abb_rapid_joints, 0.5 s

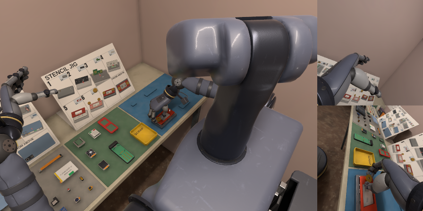R joints 5 54 -13 102 80 -65 -48, 447 -313 46, 0 0 -100, 50 87 0, 20, tips 15 29 124, 24 65 125, 6 64 125, -10 41 66, -21 39 59. L joints 32 13 -4 113 60 -52 51, 587 74 441, 18 -98 -9, -95 -15 -29, 96, tips 15 12 123, 21 -106 124, 4 -106 125, -13 -107 122, -28 -104 102. Torso joints 797. Base. Camera -1 225 824, 46 -55 -70, -77 -64 0
T_ROB_R: MoveAbsJ [4.7,53.6,-13.3,101.9,79.8,-64.6,-48.5], vmax, fine, tool0;
T_ROB_R: g_MoveTo 19.9;
T_ROB_R: Set_thumb [14.5,29.4,124.1];
T_ROB_R: Set_index [23.9,64.6,125.2];
T_ROB_R: Set_middle [6.2,63.9,125.1];
T_ROB_R: Set_ring [-10.2,40.6,65.6];
T_ROB_R: Set_little [-21.2,38.8,59.4];
T_ROB_L: MoveAbsJ [31.8,12.6,-4.4,112.6,60.1,-52.3,51.0], vmax, fine, tool0;
T_ROB_L: g_MoveTo 96.0;
T_ROB_L: Set_thumb [15.0,12.0,123.1];
T_ROB_L: Set_index [21.1,-105.7,124.2];
T_ROB_L: Set_middle [4.0,-106.2,125.3];
T_ROB_L: Set_ring [-12.6,-106.9,121.5];
T_ROB_L: Set_little [-28.1,-104.4,102.2];
Set_torso [796.7];
Set_base [0.0,0.0,0.0];

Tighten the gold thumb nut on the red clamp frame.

T_ROB_R: MoveAbsJ [-7.7,41.3,-4.0,118.6,32.0,-65.6,14.9], vmax, fine, tool0;
T_ROB_R: g_MoveTo 2.4;
T_ROB_R: Set_thumb [16.8,44.3,119.5];
T_ROB_R: Set_index [22.8,55.9,122.8];
T_ROB_R: Set_middle [5.5,54.9,121.5];
T_ROB_R: Set_ring [-10.2,40.6,59.9];
T_ROB_R: Set_little [-20.4,39.2,54.4];
T_ROB_L: MoveAbsJ [31.8,12.7,-4.4,112.6,60.2,-52.3,51.0], vmax, fine, tool0;
Set_base [0.0,-0.1,0.0];
